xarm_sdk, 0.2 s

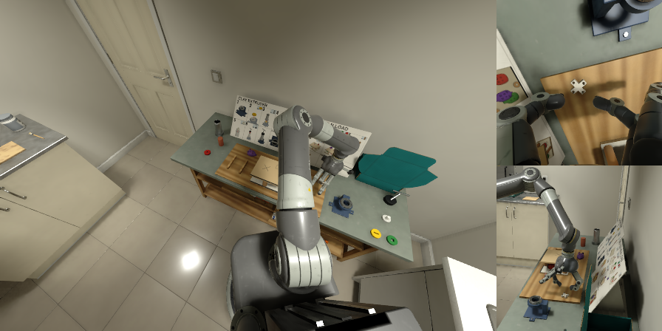R 476 -397 67, -2 3 -100, -62 79 4, 46, tips 0 -36 158, 30 122 159, 0 33 160, -30 125 157. Base. Camera 14 144 906, 60 -10 -80, -17 -99 0
arm.set_servo_cartesian([476.2, -396.6, 66.8, 178.0, 0.2, -142.0])
arm.set_gripper_position(255)
arm.move_thumb(0.0, -35.8, 158.0)
arm.move_index(30.3, 122.1, 159.4)
arm.move_middle(0.0, 33.1, 159.8)
arm.move_ring(-30.3, 124.6, 156.7)
base.move(0.0, 0.0, 0.0)

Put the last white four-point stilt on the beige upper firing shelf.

arm.set_servo_cartesian([475.1, -397.5, 56.7, 178.0, 0.2, -142.0])
arm.set_gripper_position(224)
arm.move_thumb(0.0, -31.8, 158.0)
arm.move_index(30.3, 124.8, 156.7)
arm.move_middle(0.0, 28.1, 159.8)
arm.move_ring(-30.3, 125.5, 156.7)
